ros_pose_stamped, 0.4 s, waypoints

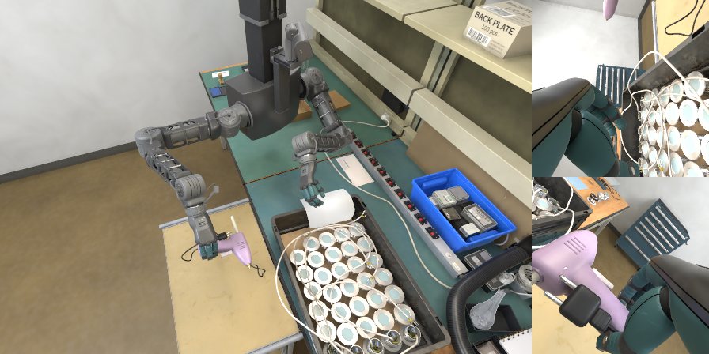R 447 -610 1060, 5 -16 -99, 97 -23 9, 33, tips 23 20 124, 20 70 126, 4 66 126, -12 63 121. L 530 -186 1048, 72 15 -68, -33 93 -15, 44, tips 15 -17 125, 21 -76 126, 4 -77 126, -12 -77 122. Base. Camera 935 -718 1921, -54 39 -75, 63 78 -5
right_pose: {position: {x: 0.4465, y: -0.6104, z: 1.0605}, orientation: {x: 0.783, y: 0.617, z: -0.029, w: 0.081}}
right_gripper: {position: 0.0333}
right_thumb: {thumb_x: 0.0225, thumb_y: 0.0197, thumb_z: 0.1243}
right_index: {index_x: 0.0201, index_y: 0.0701, index_z: 0.1260}
right_middle: {middle_x: 0.0039, middle_y: 0.0660, middle_z: 0.1257}
right_ring: {ring_x: -0.0120, ring_y: 0.0625, ring_z: 0.1214}
left_pose: {position: {x: 0.5298, y: -0.1861, z: 1.0485}, orientation: {x: -0.185, y: 0.898, z: -0.001, w: 0.399}}
left_gripper: {position: 0.0441}
left_thumb: {thumb_x: 0.0154, thumb_y: -0.0174, thumb_z: 0.1246}
left_index: {index_x: 0.0210, index_y: -0.0763, index_z: 0.1256}
left_middle: {middle_x: 0.0041, middle_y: -0.0766, middle_z: 0.1256}
left_ring: {ring_x: -0.0125, ring_y: -0.0770, ring_z: 0.1217}
base: {forward: 0.0000, left: 0.0000, turn_left: 0.000}

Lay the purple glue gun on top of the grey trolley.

right_pose: {position: {x: 0.4334, y: -0.6122, z: 0.8960}, orientation: {x: 0.810, y: 0.583, z: -0.012, w: 0.065}}
right_gripper: {position: 0.0183}
right_thumb: {thumb_x: 0.0236, thumb_y: 0.0789, thumb_z: 0.0923}
right_index: {index_x: 0.0197, index_y: 0.0333, index_z: 0.1099}
right_middle: {middle_x: 0.0048, middle_y: 0.0453, middle_z: 0.1167}
right_ring: {ring_x: -0.0115, ring_y: 0.0558, ring_z: 0.1192}
left_pose: {position: {x: 0.5299, y: -0.1864, z: 1.0488}, orientation: {x: -0.185, y: 0.898, z: -0.001, w: 0.399}}
left_gripper: {position: 0.0442}
left_thumb: {thumb_x: 0.0155, thumb_y: -0.0171, thumb_z: 0.1246}
left_index: {index_x: 0.0209, index_y: -0.0758, index_z: 0.1258}
left_middle: {middle_x: 0.0041, middle_y: -0.0760, middle_z: 0.1249}
left_ring: {ring_x: -0.0125, ring_y: -0.0768, ring_z: 0.1217}
base: {forward: 0.0000, left: 0.0001, turn_left: 0.000}
